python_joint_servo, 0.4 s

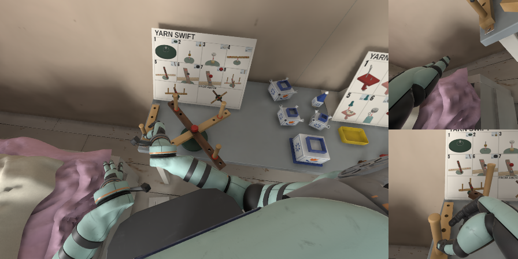R joints 13 1 -42 95 -17 -73 133, 467 22 87, 49 52 -70, 73 -68 0, 17, tips 13 19 105, 13 60 105, 5 37 62. L joints 1 24 -46 124 15 -115 98, 313 163 52, -4 13 -99, -96 -27 1, 25, tips 47 -87 63, 23 -121 81, 4 -129 85. Torso joints 280. Base. Camera 110 -16 671, 46 -20 -87, -33 -94 4
right.servo_j([0.224, 0.012, -0.732, 1.663, -0.296, -1.271, 2.325])
right.gripper.move(0.017)
right.move_thumb(0.013, 0.019, 0.105)
right.move_index(0.013, 0.060, 0.105)
right.move_middle(0.005, 0.037, 0.062)
left.servo_j([0.026, 0.415, -0.801, 2.160, 0.262, -2.011, 1.707])
left.gripper.move(0.025)
left.move_thumb(0.047, -0.087, 0.063)
left.move_index(0.023, -0.121, 0.081)
left.move_middle(0.004, -0.129, 0.085)
torso.move(0.280)
base.move(0.000, 0.000, 0.000)

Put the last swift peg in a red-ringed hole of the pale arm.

right.servo_j([0.294, -0.001, -0.759, 1.528, -0.326, -1.235, 2.423])
left.servo_j([0.025, 0.414, -0.801, 2.162, 0.261, -2.013, 1.707])
left.gripper.move(0.024)
